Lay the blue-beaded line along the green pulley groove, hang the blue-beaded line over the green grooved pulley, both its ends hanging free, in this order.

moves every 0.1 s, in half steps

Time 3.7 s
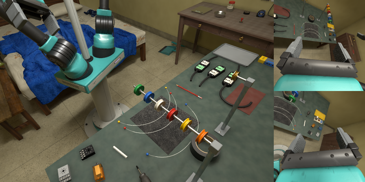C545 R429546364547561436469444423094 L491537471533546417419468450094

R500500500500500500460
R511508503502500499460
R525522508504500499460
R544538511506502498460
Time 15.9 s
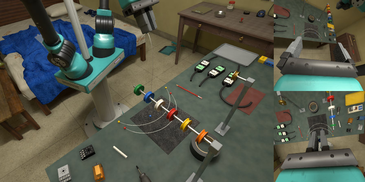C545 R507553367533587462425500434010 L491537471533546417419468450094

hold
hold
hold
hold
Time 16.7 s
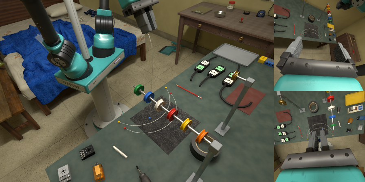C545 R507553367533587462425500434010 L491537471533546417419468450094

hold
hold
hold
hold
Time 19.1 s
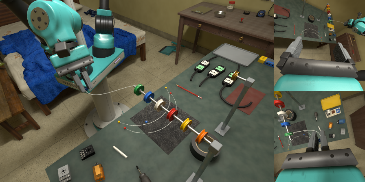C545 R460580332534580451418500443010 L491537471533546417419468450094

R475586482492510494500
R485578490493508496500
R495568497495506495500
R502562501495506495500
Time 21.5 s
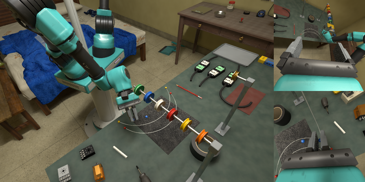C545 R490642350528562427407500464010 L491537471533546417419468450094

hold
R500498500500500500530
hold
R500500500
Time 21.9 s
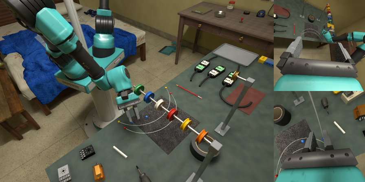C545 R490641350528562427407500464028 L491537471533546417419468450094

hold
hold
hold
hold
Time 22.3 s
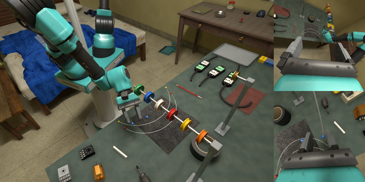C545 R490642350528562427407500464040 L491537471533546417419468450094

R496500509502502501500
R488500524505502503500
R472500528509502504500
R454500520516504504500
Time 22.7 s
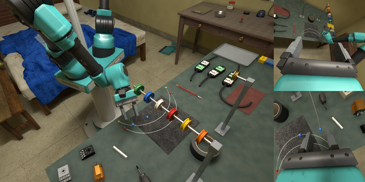C545 R485642354526566430406500466040 L491537471533546417419468450094

R439496504518506506500
R428494486520508507500
R429494473520506507500
R435496472518506506500
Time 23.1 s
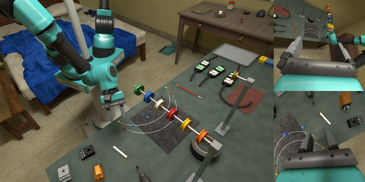C545 R471641351520577439405501470040 L491537471533546417419468450094

R445496479514506505500
R461496485509504504500
R477498490505502503500
hold
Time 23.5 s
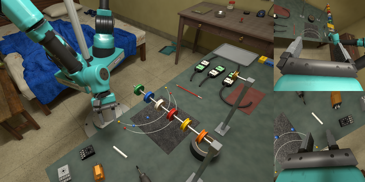C545 R463640348516581443404500472040 L491537471533546417419468450094

hold
hold
hold
hold
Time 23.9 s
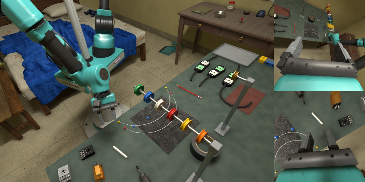C545 R463640348516581443404500473040 L491537471533546417419468450094

hold
hold
hold
hold
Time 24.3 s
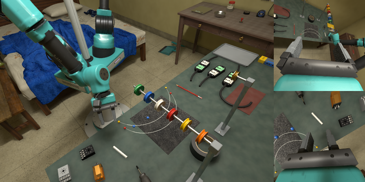C545 R463640348516581443404500473040 L491537471533546417419468450094

hold
hold
hold
hold
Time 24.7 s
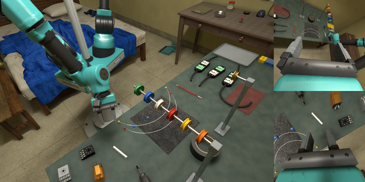C545 R463640348516581443404500473040 L491537471533546417419468450094

done
